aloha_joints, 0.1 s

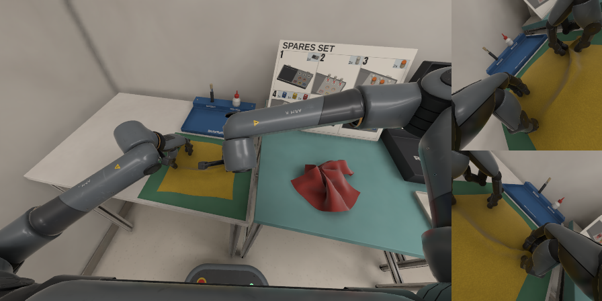R joints 91 48 -92 116 -128 70 -84, 465 5 768, 1 1 -100, 100 6 1, 18, tips 19 39 119, 26 74 124, 6 74 122, -13 40 62. L joints 10 57 -26 133 39 -69 28, 493 179 768, 1 1 -100, -90 45 0, 60, tips 16 -12 123, 27 -85 125, 6 -93 124, -13 -40 65. Torso joints 506. Base. Head 2 50. Camera 126 3 1257, 64 2 -77, 3 -100 0
[0.173, 0.988, -0.457, 2.329, 0.681, -1.210, 0.485, 0.63, 0.016, -0.012, 0.123, 0.027, -0.085, 0.125, 0.006, -0.093, 0.124, -0.013, -0.040, 0.065, 1.588, 0.831, -1.609, 2.028, -2.241, 1.214, -1.467, 0.19, 0.019, 0.039, 0.119, 0.026, 0.074, 0.124, 0.006, 0.074, 0.122, -0.013, 0.040, 0.062, 0.506, 0.000, 0.000, 0.000, 0.033, 0.872]

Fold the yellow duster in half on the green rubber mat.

[0.170, 0.989, -0.463, 2.321, 0.683, -1.209, 0.480, 0.15, 0.019, -0.043, 0.117, 0.026, -0.067, 0.123, 0.006, -0.078, 0.123, -0.013, -0.040, 0.062, 1.586, 0.828, -1.611, 2.028, -2.240, 1.217, -1.466, 0.13, 0.018, 0.036, 0.121, 0.025, 0.064, 0.122, 0.006, 0.070, 0.122, -0.013, 0.040, 0.059, 0.506, 0.000, 0.000, 0.000, 0.033, 0.872]
